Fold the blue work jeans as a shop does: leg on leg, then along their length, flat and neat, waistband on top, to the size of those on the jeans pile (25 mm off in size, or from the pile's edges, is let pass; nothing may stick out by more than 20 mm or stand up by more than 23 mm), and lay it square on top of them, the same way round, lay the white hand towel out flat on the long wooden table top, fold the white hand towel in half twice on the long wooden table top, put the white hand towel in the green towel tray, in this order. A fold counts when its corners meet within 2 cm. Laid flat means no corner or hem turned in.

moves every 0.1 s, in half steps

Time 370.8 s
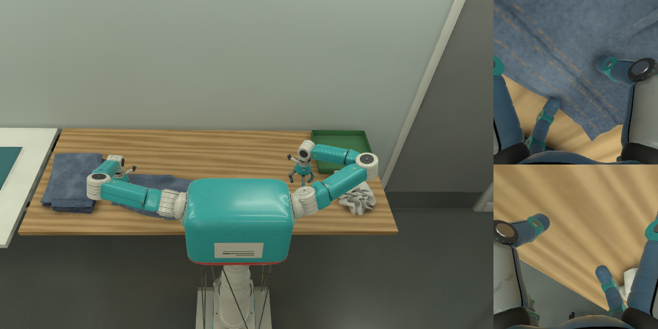C545 R582873595500600499600500503070t500458623i595500610m500542623r408500613e640805555 L356906597500600500600500503055t500534623i596500609m500466623r404500609e358822532

L500504498
Lm500499500
L500506498
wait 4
Lt500500501
hold
hold
hold
Lt500494500m500504501
hold
Lt500494499m500504500
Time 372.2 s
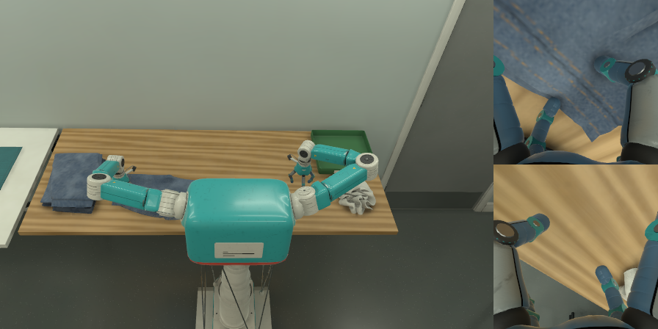C545 R582873595500600500600500503070t500458623i595500610m500542623r408500613e640805555 L356906598500600500600500503052t500532624i596500609m500467623r404500609e358823532

L500506498t500493499m500505500
Lm500505500
Lt500496500
Lt500500499m500505500
Lm500505500
Lm500505500
L502504498m500505500
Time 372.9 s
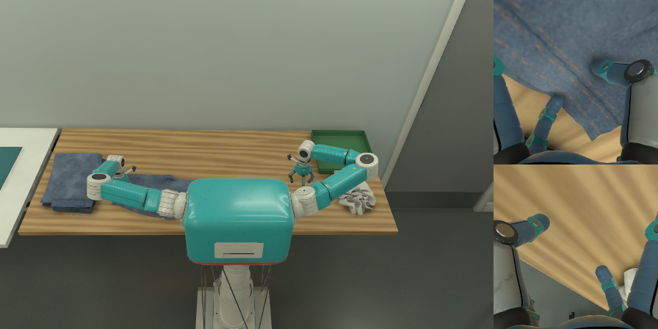C545 R582873595500600499600500503070t500458623i595500610m500542623r408500613e640805555 L355907598500600500600500503045t500530623i596500609m500472623r404500609e358823532

L502504498t500501500m500505500
Lm500505500
L502506498m500505500
Lm500505500
Lm500505500
Lm500505500
Lt500493498m500511496r500500501
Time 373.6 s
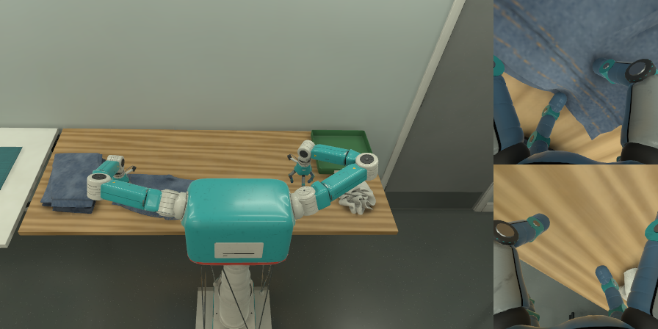C545 R582873595500600500600500503070t500458623i595500610m500542623r408500613e640805555 L355907598500600500600500503040t500531623i596500609m500477623r404500609e358823532

Lt500479492i498500502m500528485r503500503
Lt500469483i495500504m500539470r505500504
L500502498t500472483i493500506m500534471r507500506
L498500498t500481489m500521484r506500505
L498502498i495500504m500519486r504500503
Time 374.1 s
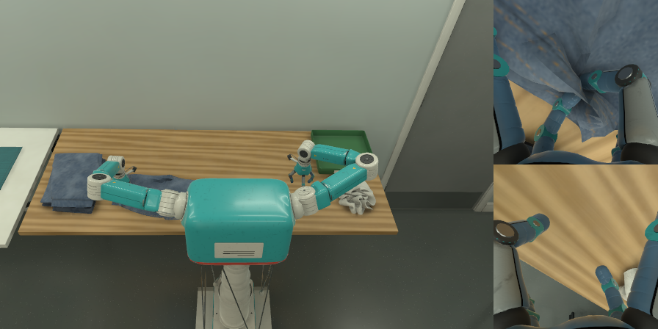C545 R582873595500600499600500503070t500458623i595500610m500542623r408500613e640805555 L356908598500600500600500503001t500514618i590500614m500500613r412500615e358823532

Lt500481488i495500504m500521483r503500502
L496504498t500476485i495500503m500524480r503500502
Lt500475484m500525479
L496506496t500474483i497500502m500525478r502500501
Lt500472481i494500503m500527475
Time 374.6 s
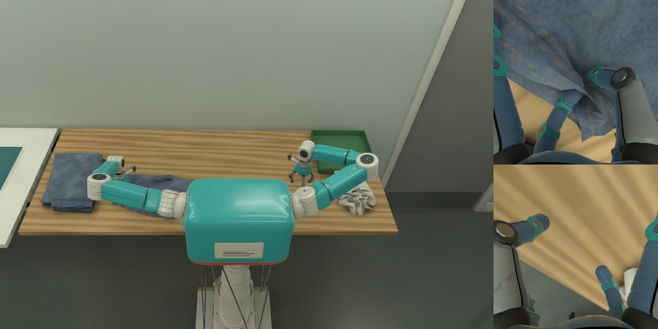C545 R582873595500600500600500503070t500458623i595500610m500542623r408500613e640805555 L356907598501600501600499503000t500515621i586500617m500501615r416500618e358823532

Lt500471480r502500501
Li495500503m500528473r503500502
L498508498i494500503m500529471r503500502
Lt500471478i494500503
Li495500502r501500500
Li495500502m500530469
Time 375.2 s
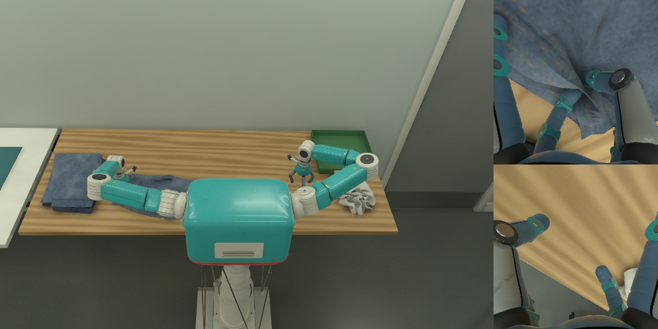C545 R582873595500600500600500503070t500458623i595500610m500542623r408500613e640805555 L356907598501600501600499503001t500514622i580500620m500500617r420500620e358823532

L498498500500500500500
L498496498r502500501
L498494496498500502500r504500502
L502480496t500471477
L506466497496500502500
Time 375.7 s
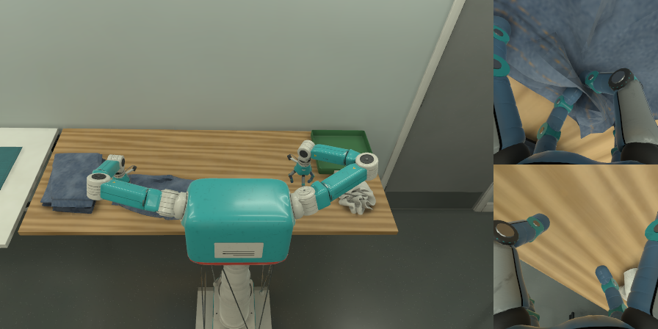C545 R582873595500600499600500503070t500458623i595500610m500542623r408500613e640805555 L356905597500600500600500502001t500514622i577500621m500500618r422500621e358822531

L510456501498500502500i498500501
L514452501r501500500
L516458500r501500500
L516466500r501500500
L512476499
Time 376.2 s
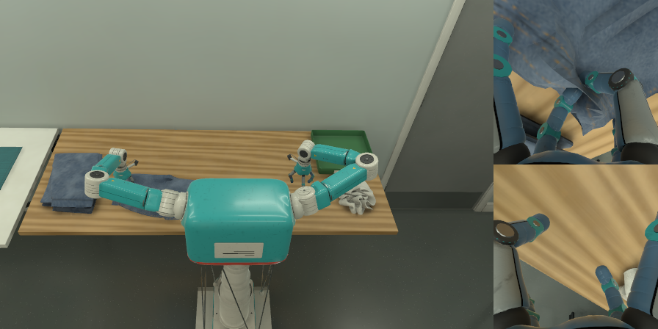C545 R582873595500600499600500503070t500458623i595500610m500542623r408500613e640805555 L360895598499600499600501502001t500514622i575500622m500500618r424500622e358817530

L508484499
L504492500
hold
hold
L498502498
L494506499
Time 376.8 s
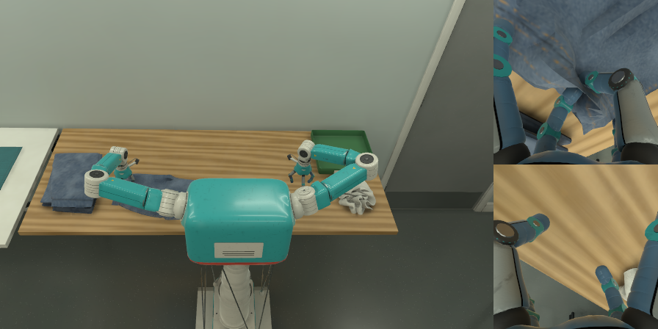C545 R582873595500600499600500503070t500458623i595500610m500542623r408500613e640805555 L361894598499600499600501502001t500514622i575500622m500500618r425500622e358816530

L490514499
L486520499
L482526498
L480530498
L484528498502500498500
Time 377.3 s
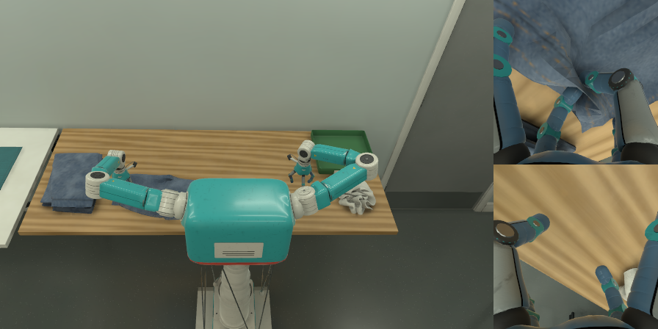C545 R582873595500600499600500503070t500458623i595500610m500542623r408500613e640805555 L357900598500600499600500502001t500514622i575500622m500500618r425500622e358820531

L486520497
L490512497
L494508497
hold
L496500498
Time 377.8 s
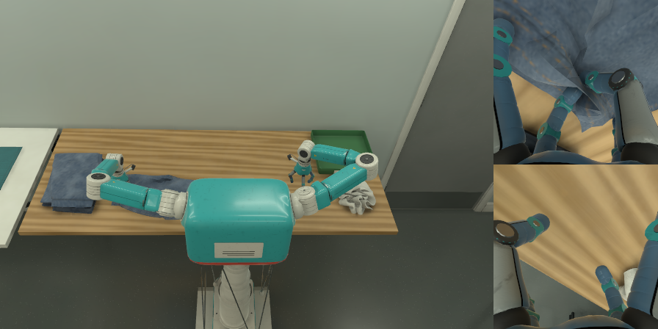C545 R582873595500600499600500503070t500458623i595500610m500542623r408500613e640805555 L355904597501600500600499502001t500514622i575500622m500500618r425500622e358822531

L498498498
hold
Lt500471478m500529470
Lt500482487i505500498m500517484r494500498
Lt500506499i511500494m500488502r486500492
Lt500523501i515500491m500463505r485500491
